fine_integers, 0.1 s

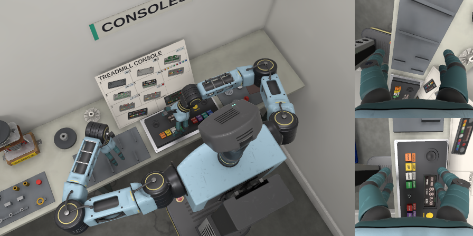R 363 46 107, 0 38 -92, 100 0 1, 92, tips 19 -54 131, 19 54 131, -19 54 131, -19 -55 131. L 367 343 130, 0 0 -100, 96 28 0, 112, tips 19 66 131, 19 -66 131, -19 -66 131, -19 66 131. Base. Camera -118 263 1435, 34 -17 -92, -45 -89 0
36298,4593,10749,-20045,-20092,-4069,9229,1860,-5414,13145,1857,5435,13141,-1857,5426,13130,-1857,-5463,13099,36713,34343,13015,-18799,-25158,17,11170,1862,6611,13121,1857,-6564,13128,-1857,-6566,13129,-1857,6591,13096,0,0,0

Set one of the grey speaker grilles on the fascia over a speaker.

37939,-3645,10296,-20015,-20033,-3984,7253,1860,-4287,12944,1857,4327,12941,-1857,4313,12880,-1857,-4195,12803,36698,34310,13029,-18790,-25147,-13,11170,1858,6570,13149,1857,-6599,13171,-1857,-6601,13171,-1857,6497,13152,1,-6,-1
